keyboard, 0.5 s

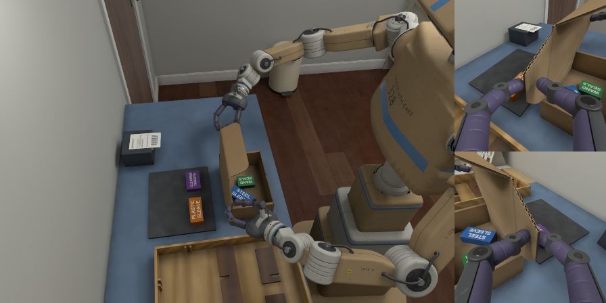R -23 870 881, -43 31 -85, -89 0 45, 0, tips 0 -7 145, 0 8 146. L 18 870 560, -64 31 70, 74 0 67, 14, tips 0 15 146, 0 -15 147. Base. Camera 1041, 0 75 66, 100 0 0

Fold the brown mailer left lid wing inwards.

R> d18 s4 e6 L> d17 f1 w12 q6 x10 thumb 0 -7 1 index 0 1 0
